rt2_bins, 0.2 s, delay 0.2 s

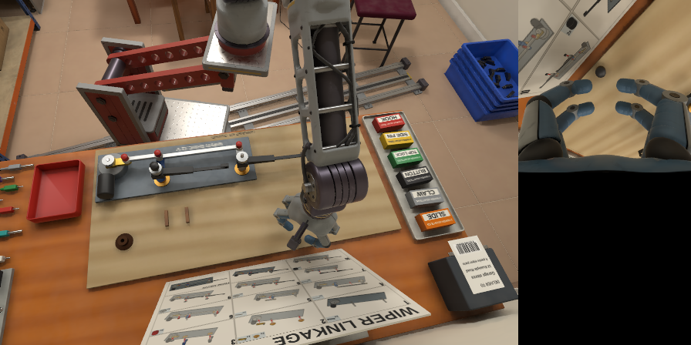R 517 -613 865, -1 0 -100, -90 44 1, 30, tips 18 -23 130, 18 23 131, -18 23 131, -18 -23 131. Base. Camera 405 -814 1508, 0 46 -89, 99 11 5

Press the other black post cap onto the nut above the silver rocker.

0 128 128 128 128 128 128 193 128 128 128 128 128 128 128 128 128 128 128 128 128 128 128
